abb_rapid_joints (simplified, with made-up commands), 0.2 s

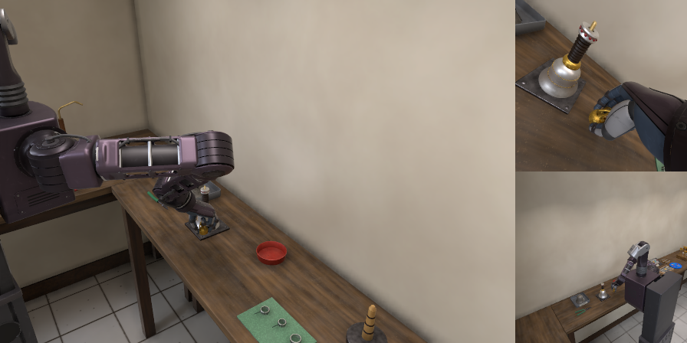R joints 96 39 -137 128 -153 73 -52, 423 -150 70, 0 0 -100, 96 -26 0, 20, tips 12 22 104, 20 54 105, 4 56 105, -8 34 50, -18 33 45. Torso joints 698. Base. Camera -146 -967 768, 62 64 -46, 72 -69 1
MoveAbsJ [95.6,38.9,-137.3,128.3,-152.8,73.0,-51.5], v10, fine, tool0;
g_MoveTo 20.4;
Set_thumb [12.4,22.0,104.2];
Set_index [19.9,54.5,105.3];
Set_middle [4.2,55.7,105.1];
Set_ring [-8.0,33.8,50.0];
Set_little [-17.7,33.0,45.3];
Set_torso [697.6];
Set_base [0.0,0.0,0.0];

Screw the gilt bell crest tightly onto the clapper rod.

MoveAbsJ [102.4,41.4,-135.8,131.1,-148.9,68.3,-61.4], v200, fine, tool0;
g_MoveTo 6.0;
Set_thumb [15.5,50.3,92.5];
Set_index [17.6,38.9,99.4];
Set_middle [4.4,41.1,99.1];
Set_ring [-8.2,33.9,49.2];
Set_little [-17.4,33.0,44.6];
